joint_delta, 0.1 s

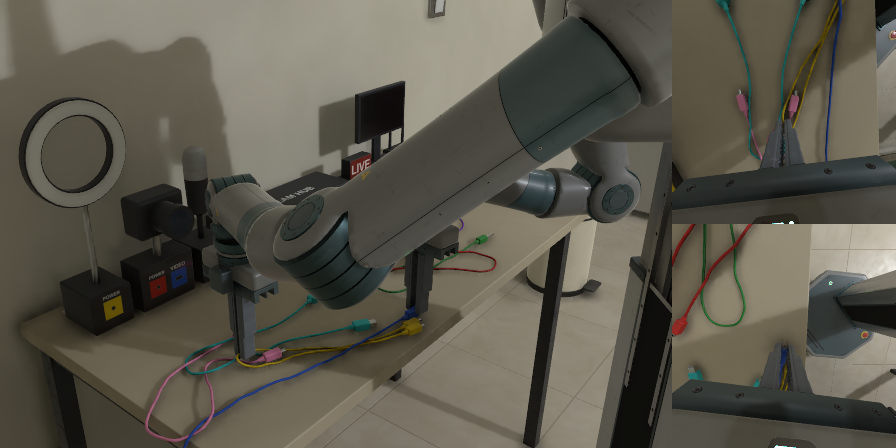R joints -23 7 -10 131 2 -106 150, 260 -214 791, 0 1 -100, -67 74 0, 11. L joints 50 2 -81 69 50 -82 -67, 552 -78 789, 0 0 -100, -72 70 0, 4. Torso joints 875. Base. Camera 397 848 1425, 1 -91 -41, -100 -1 0

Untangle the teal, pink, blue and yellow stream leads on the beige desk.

R501499504529502470498497 L509509505534506476515501 B500500500
